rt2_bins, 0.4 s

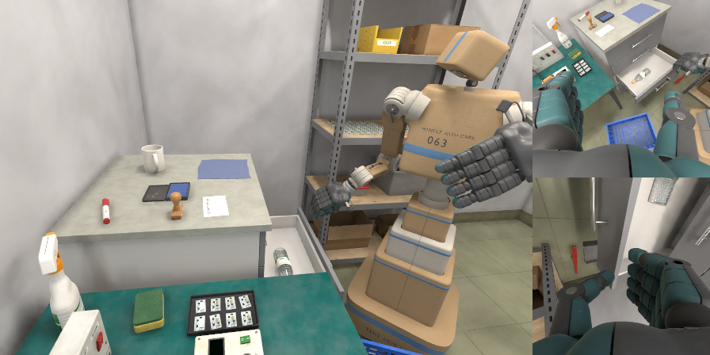R 257 -440 658, 22 -57 -79, 71 -46 54, 23, tips 0 -26 179, 43 23 184, 14 23 184, -14 23 184, -43 23 184. L 605 26 1105, 19 -78 -59, -98 -13 -14, 156, tips 0 97 180, 43 -93 183, 14 -93 183, -14 -93 183, -43 -93 183. Camera 1381 16 1362, -75 -52 -42, -59 81 4

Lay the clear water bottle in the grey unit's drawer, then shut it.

0 84 126 85 111 120 137 216 128 126 129 128 130 128 128 130 128 128 130 128 128 130 128 128 129 128 128 128 128 0 128 128 128 128 128 128 128 128 128 128 128 128 128 128 128
